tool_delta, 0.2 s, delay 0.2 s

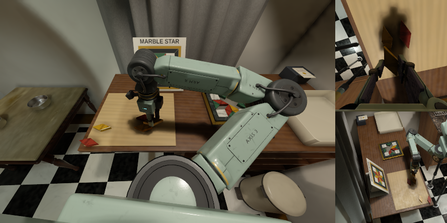R -65 406 276, 0 100 0, 25 0 97, 34. Base. Camera 1303, 0 79 61, 100 0 0

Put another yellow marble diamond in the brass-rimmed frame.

R415557500500500491467 B500500500
